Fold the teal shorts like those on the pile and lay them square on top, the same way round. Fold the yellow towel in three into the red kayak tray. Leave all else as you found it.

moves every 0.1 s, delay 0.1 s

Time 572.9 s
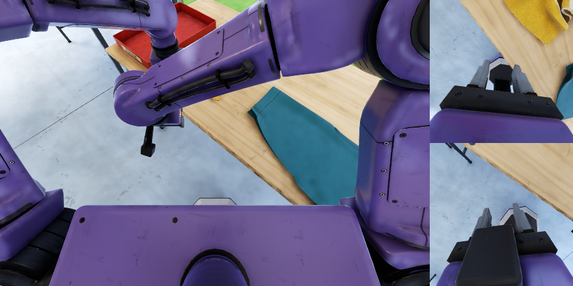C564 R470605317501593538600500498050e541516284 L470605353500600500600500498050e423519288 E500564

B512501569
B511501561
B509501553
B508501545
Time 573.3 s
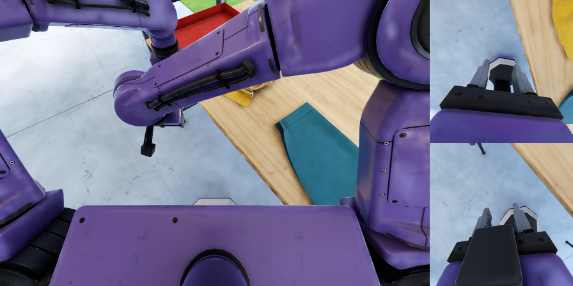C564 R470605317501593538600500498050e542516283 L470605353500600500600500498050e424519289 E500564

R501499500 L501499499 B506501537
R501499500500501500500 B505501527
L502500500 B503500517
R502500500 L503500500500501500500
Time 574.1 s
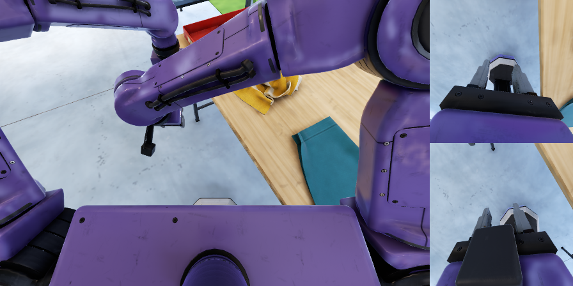C564 R470605318501593538600500497050e543516282 L471605353500600500600500498050e426519291 E500564

B507500457
B509500449
B510500441
R501500500 L501499500 B512500433
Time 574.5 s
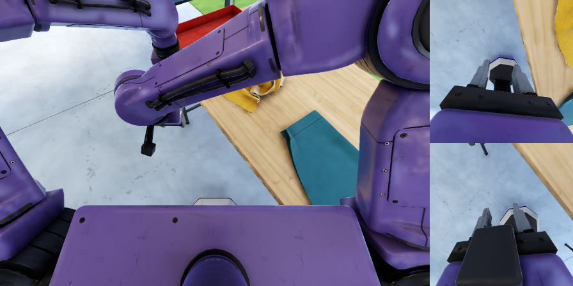C564 R470605318501593537600500497050e543516282 L471605353500600500600500497050e426519290 E500564

B512500427
L502500500 B514499421
L502500500 B514499417
R501499500 B515499413
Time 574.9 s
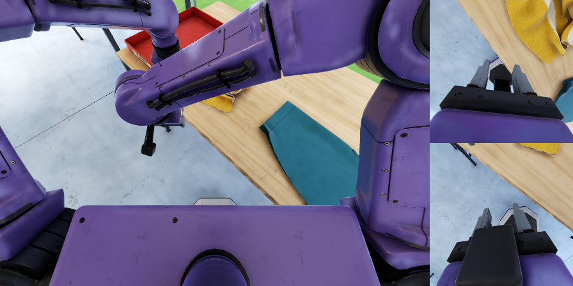C564 R470605318501593537600500497050e543516282 L471605353500600500600500497050e426519290 E500564

B515499412
B516499410
B515499410
B515499411
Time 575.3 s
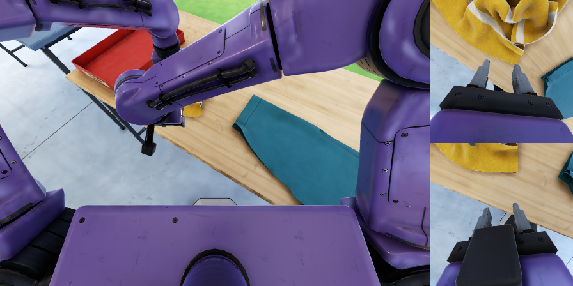C564 R470605318501593537600500497050e545516281 L471605353500600500600500497050e428519293 E500564

B515499414
B515499418
B514499422
B512499428
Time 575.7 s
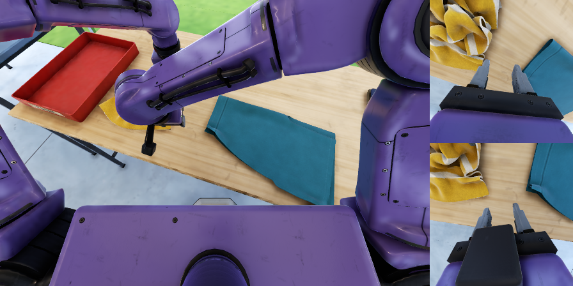C564 R470605318501593537600500497050e543516282 L471605353500600500600500497050e426519290 E500564

B511499435
B510499443
L499499499 B509500451
B507500460
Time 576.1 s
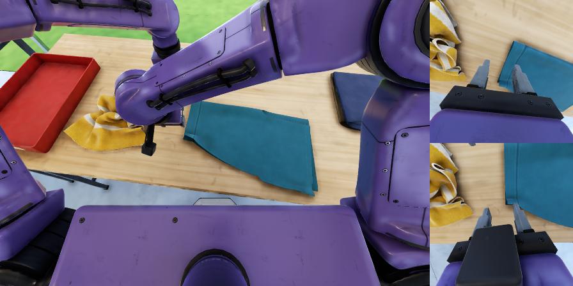C564 R470605318501593537600500497050e543516282 L471605353500600500600500497050e426519290 E500564

R499500499 B505500470
L499500499 B504500480
B502500491
R498500499 L498500499
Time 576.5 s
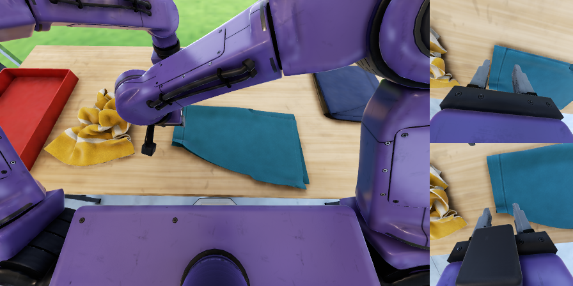C564 R470605318501593537600500497050e543516282 L471605353500600500600500497050e426519290 E500564

hold
hold
R500500500
hold
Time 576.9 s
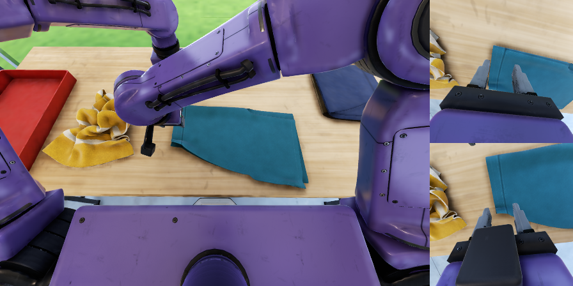C564 R470605318501593538600500497050e543516282 L471605353500600500600500497050e426519290 E500564

hold
R500504501 L500503500
R500509501 L500506499
R500517503 L500512499
R501524505 L500518499
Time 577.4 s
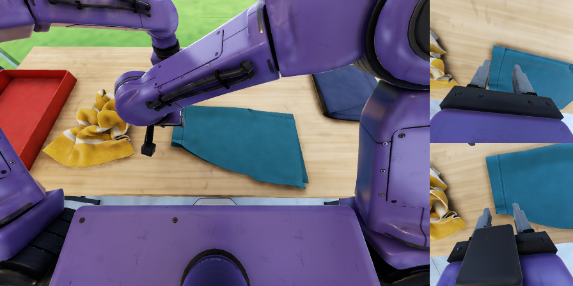C564 R470606318501593537600500497050e542516282 L471606353500600500600500498050e426519290 E500564

R501530506e490512509 L501524499
R501534506e492517514 L501529499
R501533505500501500500e494520518 L501532499
R501532504e494519516 L501533498
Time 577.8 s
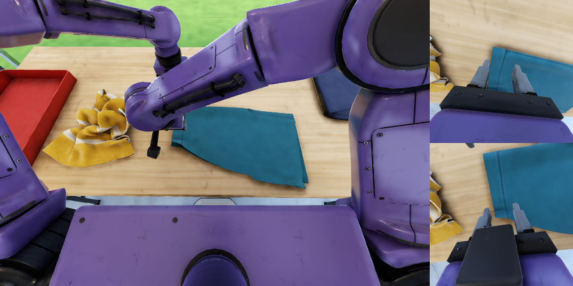C564 R470615319501593537600500497050e539519285 L471613353500600500600500498050e426521292 E500564

R501528501e494516511 L501533498
R500526498e495516511 L501532498
R500523495e498516512 L500530498
R500521494e498514510 L501526499
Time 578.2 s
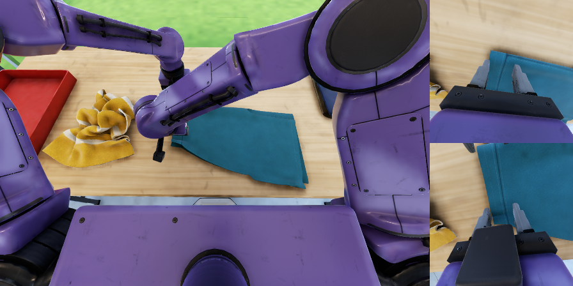C564 R470624320502593537600500496050e537525289 L471623352500600500600500497050e427525295 E500564

R500517494e498512508 L501520499500501500500
R500513494e499510507 L501514499
R500508496 L500508499
hold
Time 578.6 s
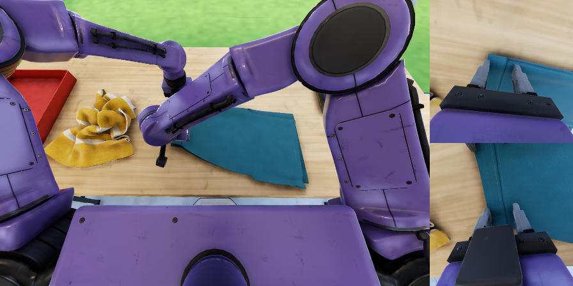C564 R470630318502593537600500497050e537530292 L471630352500600500600500497050e429528298 E500564

hold
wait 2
L500500500
R500501500 L500501500
R500502501 L500502500
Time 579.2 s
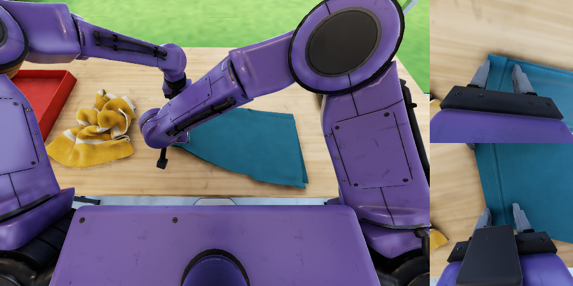C564 R470631318501593537600500497050e537530293 L471631352500600500600500497050e429528298 E500564

R500503501
R500504501 L500502500
R500504501 L500502500
R500504501
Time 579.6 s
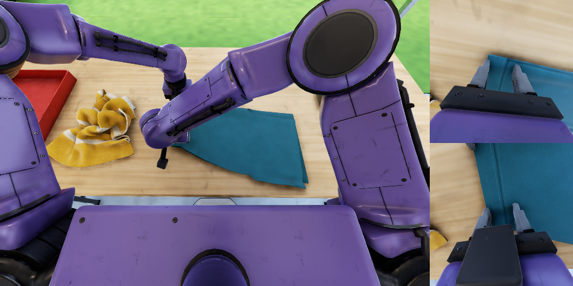C564 R470632318502593537600500497050e537531293 L471632352500600500600500497050e429528298 E500564

R500503502 L501502500
R500503502
L500502500
L500502500
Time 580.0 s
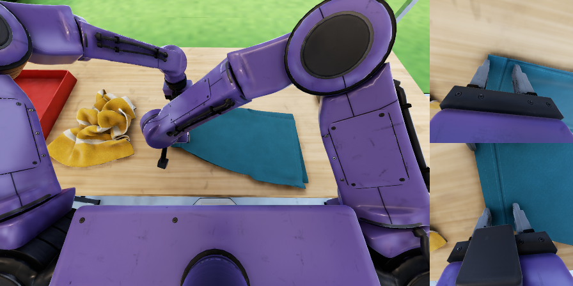C564 R470633319501593537600500497050e536531293 L471632352500600500600500497050e429529299 E500564

L500503500
R501502501500500500495 L500504501500500500494
R502502501 L501504501
R503503501500500500495 L502502501500500500494
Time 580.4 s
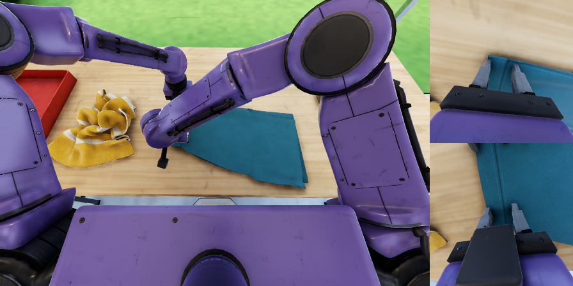C564 R470633319501593537600500497045e536531293 L471633352500600500600500497044e429529299 E500564

R504503501 L503501500
R504502501500500500495 L503502500500500500495
R505502501 L503502500
R505503501500500499494 L503503500500500500495
